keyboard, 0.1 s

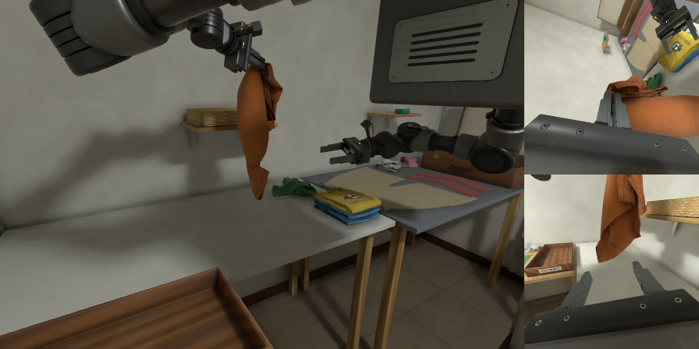R 222 201 886, -98 13 -16, -19 -26 95, 73. L -7 -81 845, 57 28 77, -14 96 -25, 5. Base. Camera 1234, 0 29 96, 100 0 0

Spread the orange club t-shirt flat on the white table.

R> a1 w2 k3 q1 j1 L> a1 r6 s5 i1 e3 l1 x2
